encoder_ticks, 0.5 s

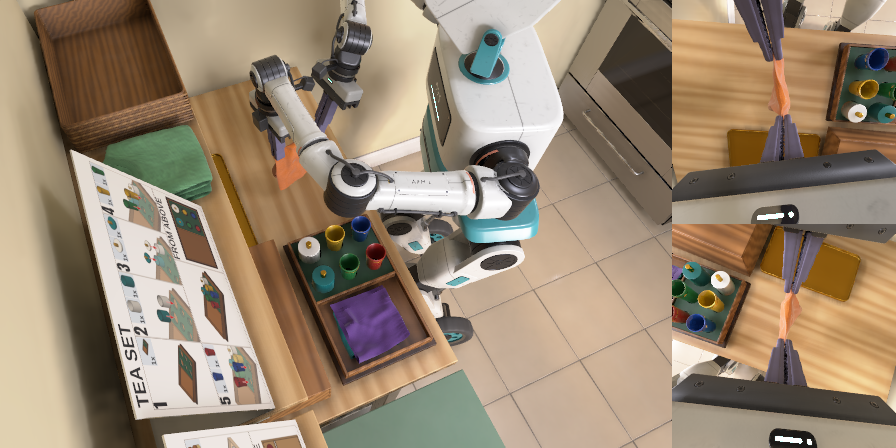R joints 109 40 -98 130 85 -72 61, 397 -75 193, 32 20 -93, 52 -85 0, 3. L joints 99 6 -90 71 -82 93 98, 497 -14 191, 0 0 -100, -53 85 0, 3. Torso joints 295. Base. Camera 437 776 1230, -6 -49 -87, -100 7 3
3289,2501,932,3526,3015,1224,2741,3,3174,2113,1022,2859,1118,3111,3160,3,295,0,0,2048

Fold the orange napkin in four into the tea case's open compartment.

3300,2503,985,3479,3109,1226,2535,3,3210,2194,1038,2955,1153,3142,3331,5,295,0,0,2048
